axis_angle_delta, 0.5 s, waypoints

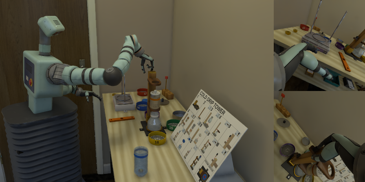R 522 -377 1137, 0 -7 -100, 95 -32 2, 16, tips 13 19 105, 13 58 105, 5 36 62. L 335 -22 876, 8 -92 -39, -99 -13 11, 81, tips 13 10 103, 18 -89 104, 3 -90 105. Base. Camera -382 -1583 1570, 53 77 -35, 83 -56 0

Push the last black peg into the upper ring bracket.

right position: -0.2 0.0 0.4; rotation: 0.01 1.00 -0.02 1.8; gripper: 1.7; thumb: 0.0 0.0 0.0; index: 0.0 0.2 0.1; middle: 0.0 0.0 0.0
left position: -0.1 0.0 0.0; rotation: -0.21 -0.98 -0.07 0.1
base: 0.0 0.0 0.0
